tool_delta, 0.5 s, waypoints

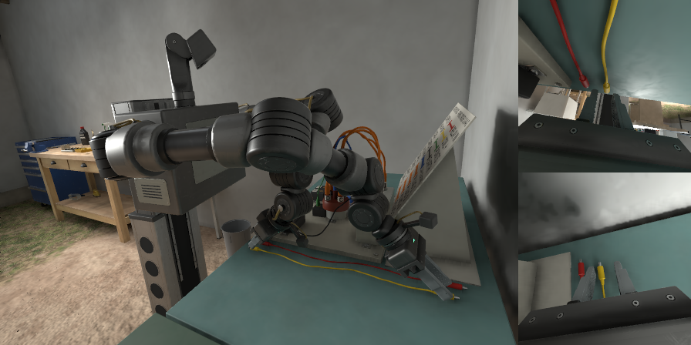R 340 404 477, 60 71 -36, -52 0 -86, 34. L -45 405 723, -51 72 47, -68 0 -73, 25. Base. Camera 1237, -2 26 97, 100 9 0

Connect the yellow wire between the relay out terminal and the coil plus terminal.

R487499513500501500484 L510500513500498500500 B500500500
